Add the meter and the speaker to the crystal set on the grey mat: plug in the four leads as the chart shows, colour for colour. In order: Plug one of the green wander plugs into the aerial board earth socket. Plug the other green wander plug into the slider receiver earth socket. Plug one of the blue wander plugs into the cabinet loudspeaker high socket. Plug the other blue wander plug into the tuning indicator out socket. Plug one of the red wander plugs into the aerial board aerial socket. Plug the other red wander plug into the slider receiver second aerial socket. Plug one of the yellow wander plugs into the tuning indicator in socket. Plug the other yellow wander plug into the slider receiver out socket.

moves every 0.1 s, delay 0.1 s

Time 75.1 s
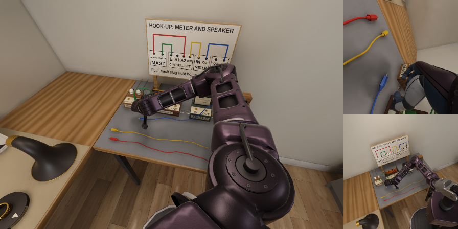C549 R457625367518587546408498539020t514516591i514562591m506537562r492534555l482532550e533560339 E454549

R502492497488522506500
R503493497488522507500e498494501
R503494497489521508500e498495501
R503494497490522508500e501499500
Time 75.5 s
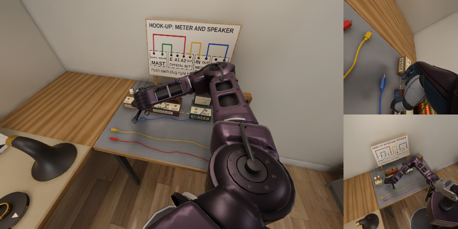C549 R458622365520595524425500566020t514516591i514562591m506537562r492534555l482532550e531558340 E454549

R504496496491522509500e504503499
R504497496491522510500e503501499
R504499496492522510500
R504499496493522510500
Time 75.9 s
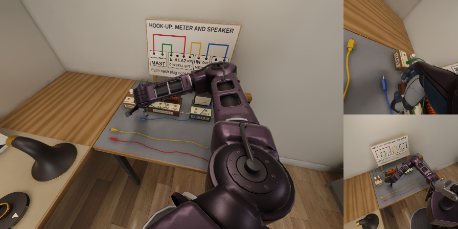C549 R459621364512599506448501585020t514516591i514562591m506537562r492534555l482532550e532558340 E454549

R504501496494522511500
R504502496495522511500
R503503496496522512500
R503504495497522512500
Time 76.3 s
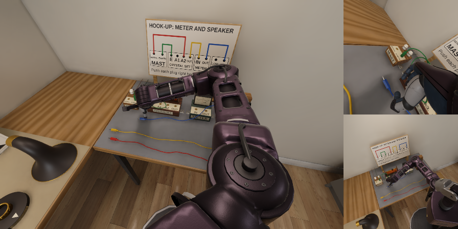C549 R461622362497600496476503597020t514516591i514562591m506537562r492534555l482532550e534560339 E454549

R504506495497523512500
R504507496498522512500
R503507497500518510500
R501506497500513507500
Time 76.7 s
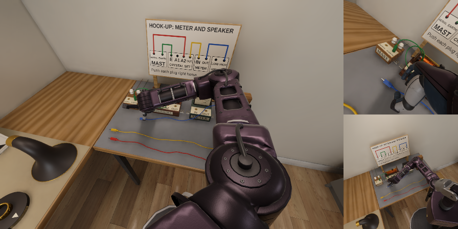C549 R462625361478598496506505600020t514516591i514562591m506537562r492534555l482532550e535563338 E454549

R500504498500507503500
hold
R500500499
R500499498500500500500
hold
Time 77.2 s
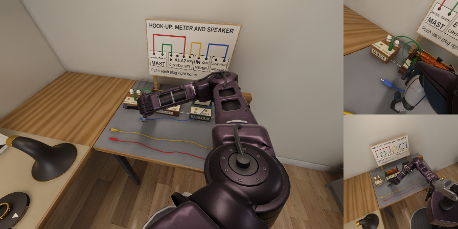C549 R462626361474597499515505599020t514516591i514562591m506537562r492534555l482532550e535565338 E454549

hold
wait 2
R501500499
hold
hold
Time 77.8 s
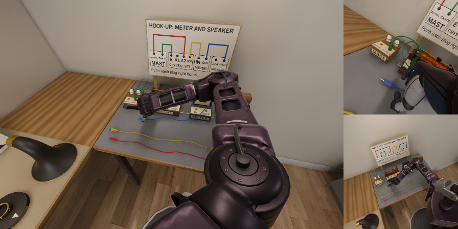C549 R462626360474597499515505599020t514516591i514562591m506537562r492534555l482532550e536565338 E454549

hold
R494505503500498500500t500502500i500498500
R488511508500497500500t501510498i502491497m500500498r500500498l500501499e489502502
R486517510500497500500t500504499i500497499m500499500r500499500l500501500
R487518509501497500500t501511497i502490497m500499498r500500498l500500499
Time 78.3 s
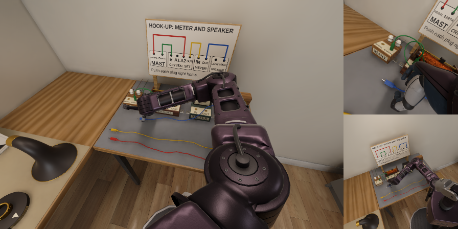C549 R460628362474597498513506599016t514519590i514559591m506537562r492534555l482533549e533566338 E454549

R492519505t500498501i500499501m500500501r500500501l500500501
R496517501t500504499i501494498m500500499r500501499l500500499
R499513499t500495501i499505502m500500501r500500501l500500501
R500510499t500497501i499505502r500500501
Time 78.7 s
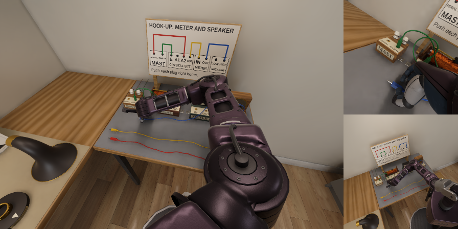C549 R456636364474597498510505599007t514524589i515553590m506536561r492534555l482533549e529569338 E454549

R500507499
R500504499
hold
hold
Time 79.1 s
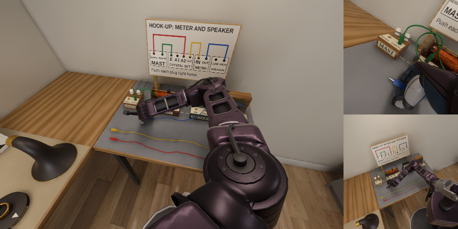C549 R456639365474597498510505599012t514522590i515557591m506536562r492534555l482533550e529570338 E454549

Rt500505500i500496501
hold
Ri500496501
Ri500496501
Rt500501500i500495500
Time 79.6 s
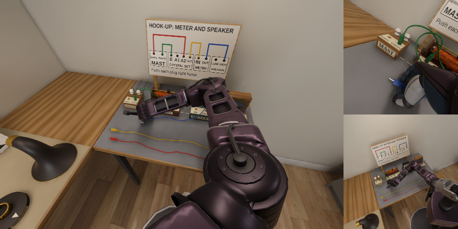C549 R456639365474597498510504599006t514526590i515553591m506536562r492534555l482533550e528570338 E454549

Rt500498500
Ri500499500
Rt501504498i501496498m500500499r500500499l501500499
Rt501510495i502492495m500500497r500500497l501500498
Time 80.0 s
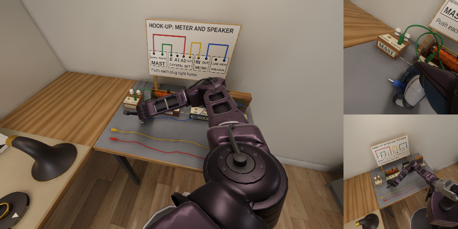C549 R456639365474597498510504599005t514525590i515550591m506536562r492534555l482533550e529570338 E454549

Rt501513494i502489494
R499498499t501511495m500500497l500500498
R500494499t501508497i501494498m500500497r500500498l500500498
R500489499t501504499i500497500r500500498
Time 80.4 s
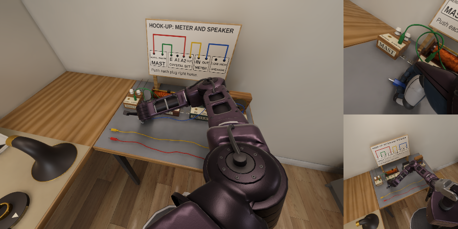C549 R456639365474597498510505599001t514528589i516547589m506536559r492534553l482533548e529570338 E454549

R500485499m500500497r500500498l501501498
R499484499r500500498
R500486500t501506498i501494498m500500498r500500498l500500498
R500490499
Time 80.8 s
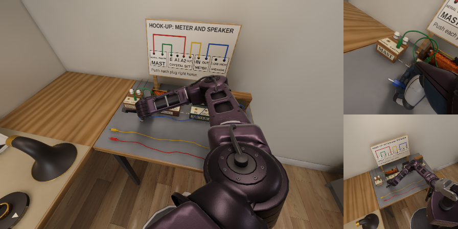C549 R456634365474597498510505599002t514527590i515548591m506536555r492534550l483534545e530568338 E454549

Rm500501498r500501498l500500498
hold
hold
R503488495501494503500
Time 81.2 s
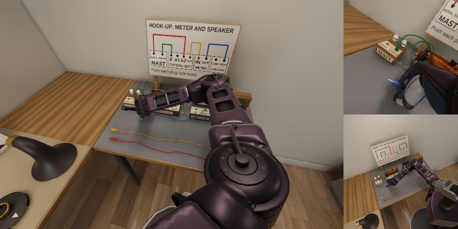C549 R456632364474597498510505599003t514527591i515547591m506537553r492534548l482534543e530567338 E454549

R507476491503487507500t501507497r499501499l500501500e529486497
R512466487505481509500e541480494
R515464485505479509500t501509496i501494497
R517463485507477509500t501510495i501492496r500501499
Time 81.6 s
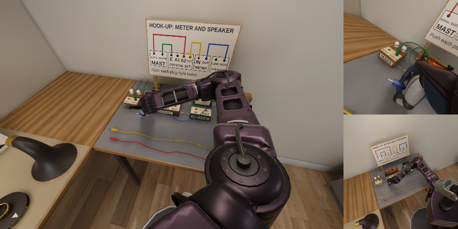C549 R459622361466594497491500600002t514527591i515548591m506537553r491535547l482535543e544561336 E454549

R519465486508477508500t502511494i502491495
R523467487510477506500t502512494i502490494
R526469489512478504500t502513493i502489493
R529472490514479502500t502514493i501488493
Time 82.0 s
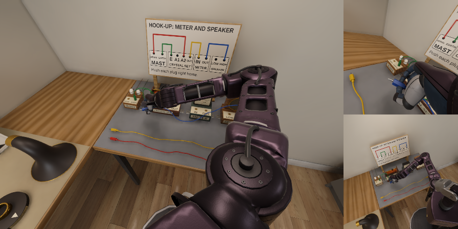C549 R466609356459591496465488593002t515528590i517547591m506537553r491536547l482535543e558556330 E454549

R531474491515479499500
R533476491516481497500
R536478493518483496500
R538482493519485494500
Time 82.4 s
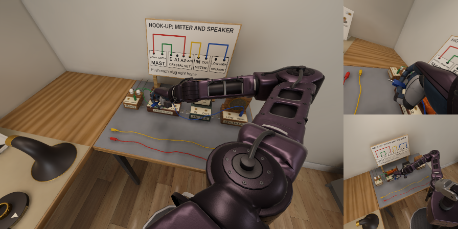C549 R478599353459591503441471575001t514528590i517547591m506537553r491536547l482535543e574551318 E454549

R538484495520487492500
R537487496521489490500
R538490497522491489500
R537494498522493488500t503509496i501492496
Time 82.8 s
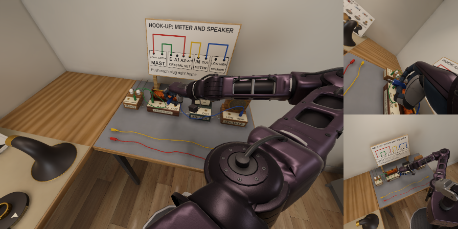C549 R494592352467592522425460553001t514528590i517547591m506537553r491536547l482535543e585543303 E454549

R536497499522495487500t503506497i500495498
R534500500521496486500
R533502502521497486500
R531504503521498486500
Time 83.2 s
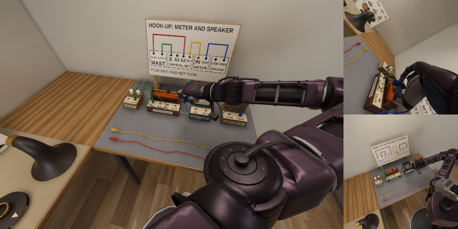C549 R510590352479586548414461534002t516528590i516548591m506537553r491536547l482535543e590538290 E454549

R529507504522499485500
R527510505521500485500
R525512506521500485500t500507497
R523515508521500484500t500509496i501493496
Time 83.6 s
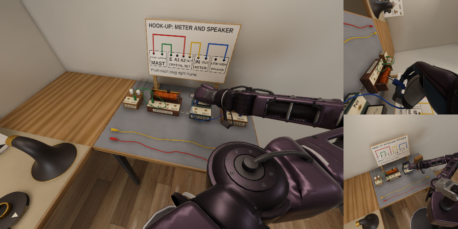C549 R522592355494570571407470521002t516528590i516548591m506537553r491536547l482535543e594545279 E454549

R521517509521500484500t500507497i501494497
R519520510520500484500i500495497
R517523512519500484500
R514524516516500486500
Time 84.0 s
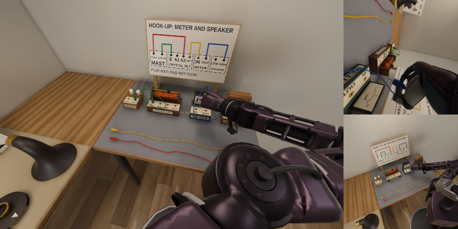C549 R532598359507546588402486515002t515528590i516548591m506537553r491536547l482535543e595560271 E454549

R511524520513499489500
R508521523508499493500
R504516524504500497500t501508496i501493497
R502510520t501509496i502492497
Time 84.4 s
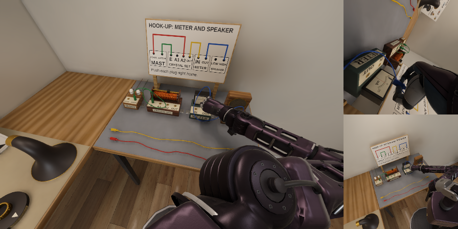C549 R538607367511527595401499512002t515528590i515548591m506537553r491536547l482535543e592576270 E454549

R500506514t501508496i501493497
R500503506t501506497i501495497
R499501502
hold
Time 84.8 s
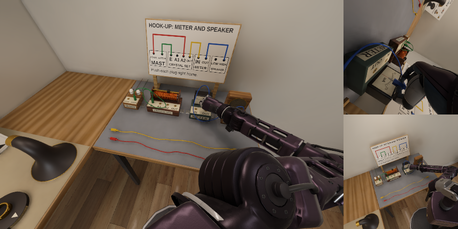C549 R538610373512526596401499513002t515528590i515547591m506537553r491536547l482535543e590579274 E454549

Rt500507497i501495498
hold
hold
hold
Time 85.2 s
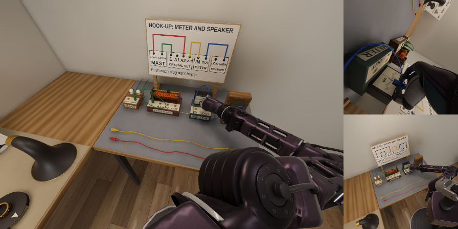C549 R539610373512526596401499513002t515528590i516548591m506537553r491536547l482535543e590579274 E454549

R498499500
hold
R498500500
hold
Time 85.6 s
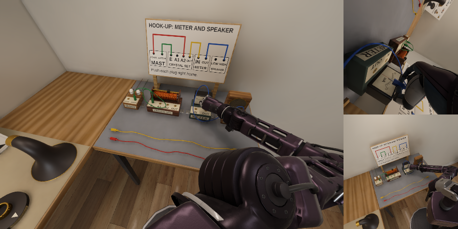C549 R538610373512526596401499513002t515528590i516548591m506537553r491536547l482535543e590579274 E454549

hold
hold
R500505500501500501500
R501511500501500503500
R501515499501500503500
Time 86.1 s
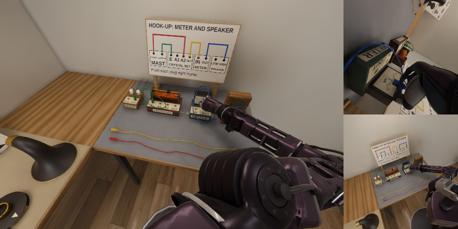C549 R539612373512526596401497513002t515528590i516548591m506537553r491536547l482535543e588583273 E454549

R500515499
R499512500
R498510500
R499508500
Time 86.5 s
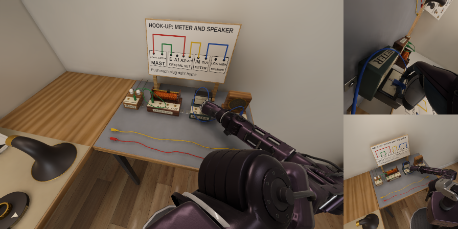C549 R539617373511525596401496513002t515528590i516548591m506537553r491536547l482535543e586588271 E454549

R499506499
R499504500
R499502500
R499501500
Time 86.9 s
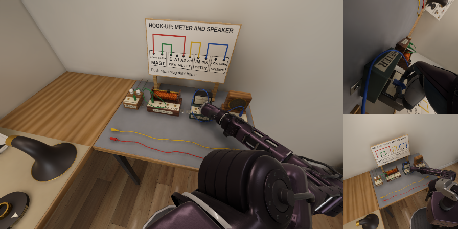C549 R539619373511525596401496513002t515528590i516548591m506537553r491536547l482535543e585590271 E454549

hold
hold
R500500500500500501500t502509496i501492496
R500500500500500502500t502510495i501491495
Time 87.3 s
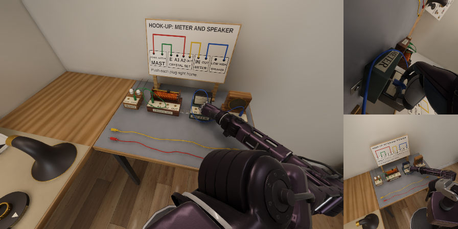C549 R539619373511526596401495513002t515528590i516548591m506537553r491536547l482535543e585590271 E454549

R500502500500500502500t502511495i502489494
R499504500i502490495
R499505500500500501500
R500505500500500501500t502514493i502488493
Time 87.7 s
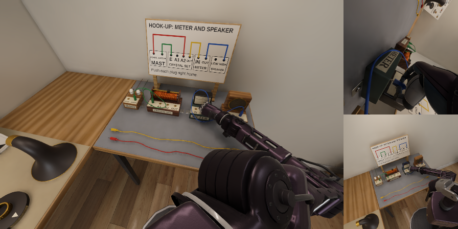C549 R539620373510526596401493512001t514528590i515547591m506537553r491536547l482535543e584591270 E454549

R500506500500500501500t503516492i503486491
R500506501501500501500t503517490i503484489
R500507500500500501500t504519489i503482487
R500507500500500501500t505520487i504481486
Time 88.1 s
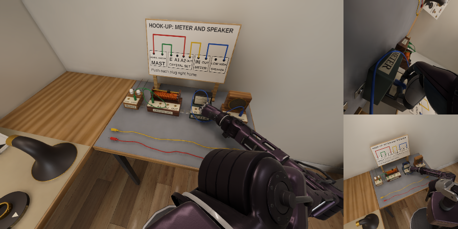C549 R539621373510525596401491512001t513529590i516548591m506537553r491536547l482535543e582594270 E454549

R500508500500500501500
R501509500500500501500
R501510500499500501500t505519488
R500509501499500501500
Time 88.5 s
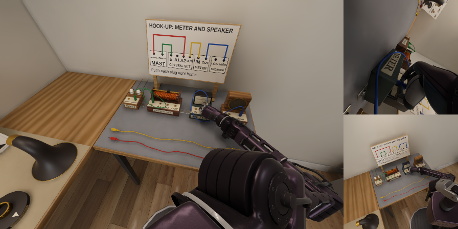C549 R540623373509525596401489512000t513530589i515548591m506537553r491536547l482535543e582596269 E454549

R500507500500501501500
hold
hold
R501504500t505515492i503485490
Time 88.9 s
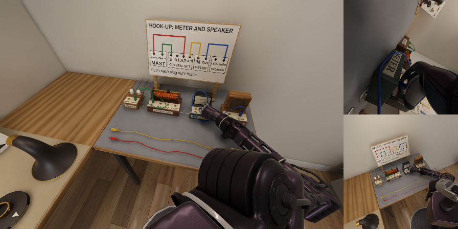C549 R540623374509525596402488512000t512530589i515548591m506537553r491536547l482535543e580597269 E454549

R501502500t502505498i501494497
R500501499t500499500i500501500
R500500498t500497500i500502500
R500499498t500495500i500504500
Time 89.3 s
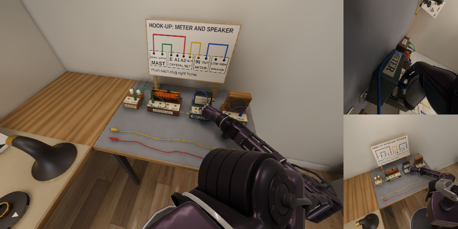C549 R540623373509525596402488513002t511529589i515550592m506537553r491536547l482535543e581597268 E454549

Rt501491501i499508499m500499504r500499504l500500502
Rt502494501i499508499m500500505r500499503l500499503
Ri499505500m500500505r500498506l500498505
Ri500501500m499500505r500500503
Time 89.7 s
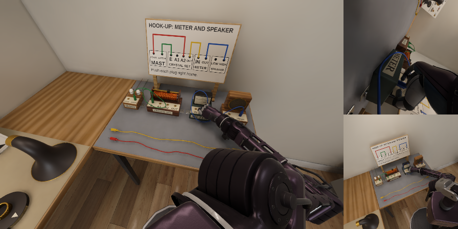C549 R540623372509525596402488513013t513521590i514559591m506537557r492535550l482534545e581596267 E454549

R498498497i500499500m499500504r500500503l500500502
R496496492m500500503r500500502l501500501e505493496
R496493487500499500500m500500502l501500501e508488494
R496493484l500500501e509486492
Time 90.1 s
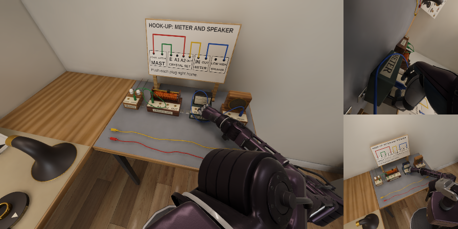C549 R539622370509525596402488513014t514521590i514558591m505537562r492534554l482533548e582596266 E454549

R496493483r500500501l500500501e509486491
R495493483l500500501e509486492
R491489483497498502500
R486485484493496504500
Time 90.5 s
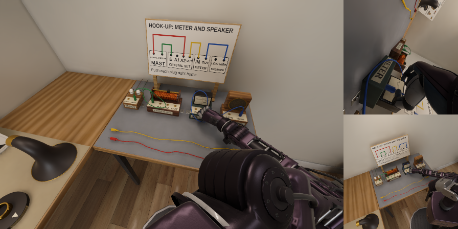C549 R538619364508526596401488512013t514521590i514558591m505537562r492534555l482533550e585590263 E454549

R479482491487494507500
R474482499483493509500
R471484505479493510500
R469487506477493509500
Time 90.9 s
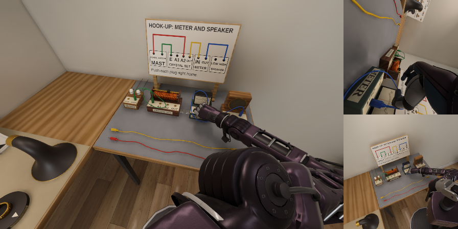C549 R529612361497544590402479507013t514521590i514558591m505537562r492534555l482533550e589582266 E454549

R469489504476495508500
R469490502476496506500e499478538
R470491500476498505500e495485535
R470493500475499504500e492488536
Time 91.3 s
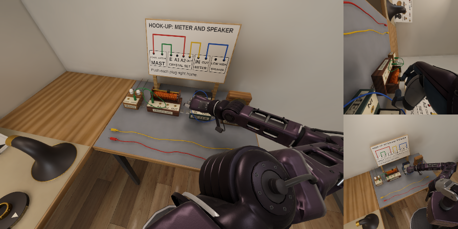C549 R517609361485570570405472509013t514521590i514558591m505537562r492534555l482533550e591572282 E454549

R471494499475501503500
R471495498475503501500
R471495496475505499500
R470495496476507498500
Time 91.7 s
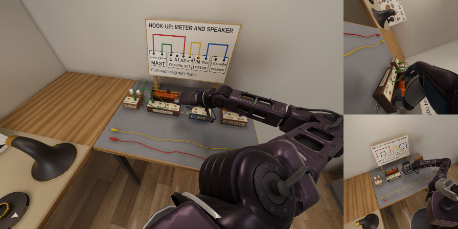C549 R506608360484589542406474521013t514521590i514558591m505537562r492534555l482533550e587568296 E454549

R471496495477509497500
R471498495478511496500
R471498494478513495500
R470498493479514494500
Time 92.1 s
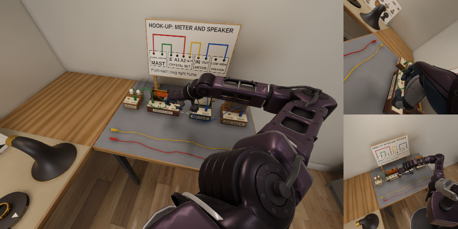C549 R495607357492599513409487539013t514521590i514558591m505537562r492534555l482533550e579561311 E454549

R469499492482516493500
R468501492484518493500
R467502491486520493500
R468502491488521493500e459484527
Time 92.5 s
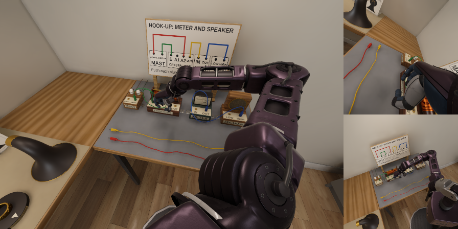C549 R483607354501599488420508560013t514521590i514558591m505537562r492534555l482533550e566551325 E454549

R467503489491522493500
R465505488493524493500
R464506488496525494500
R463507487499525496500
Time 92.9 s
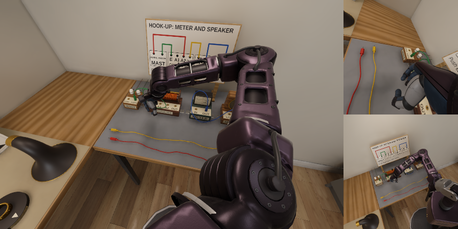C549 R468609348505596474448525582013t514521590i514558591m505537562r492534555l482533550e544544337 E454549

R463509485501525498500
R463510484503525499500e446495509
R463512482505526501500e442495505
R463513481507525503500e442498501
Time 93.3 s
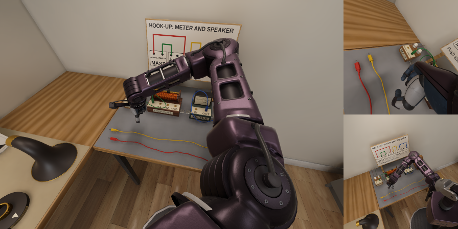C549 R455613344500597476475524594013t514521590i514558591m505537562r492534555l482533550e528543340 E454549

R463515478508524506500e440498496
R464517477509522508500e439495491
R466519477509520510500e441499487
R470519478509518511500e448510485
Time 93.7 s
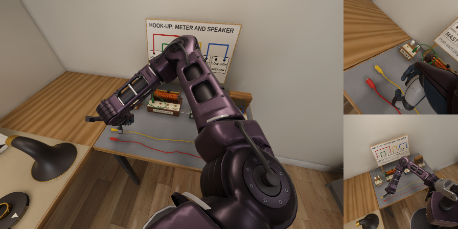C549 R440619336486598489505512599013t514521590i514558591m505537562r492534555l482533550e503541339 E454549

R478517482507514509500e459511486
R486513487505509506500e472506489
R493506493e486501494
R498502496501501501500e494500497
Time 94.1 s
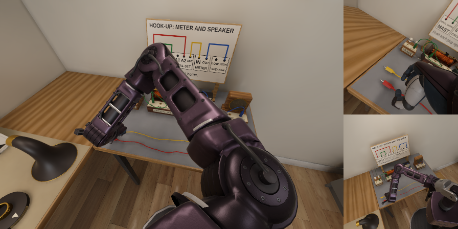C549 R432626330475597500521505598013t514521590i514558591m505537562r492534555l482533550e486544334 E454549

hold
hold
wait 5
R496505503
R491512507500501501500
